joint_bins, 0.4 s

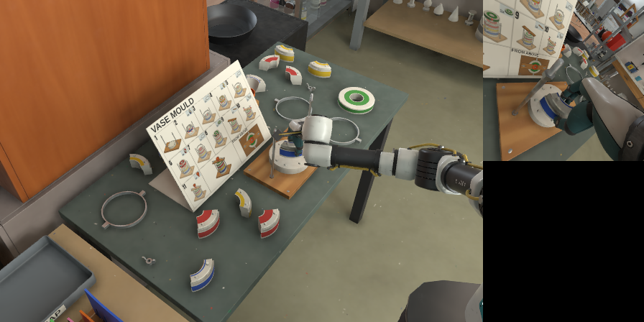R joints 0 53 75 12 -65 74, 370 -695 125, 2 -10 -99, 29 -95 10, 28, tips 15 25 124, 23 67 126, 6 68 126, -10 43 56, -22 42 51. Torso joints 444. Base. Camera 410 357 1148, 8 -69 -72, -99 -12 0

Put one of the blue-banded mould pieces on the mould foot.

136 113 109 114 141 124 35 128 128 128 128 128 128 128 128 128 128 128 128 128 128 128 128 128 128 128
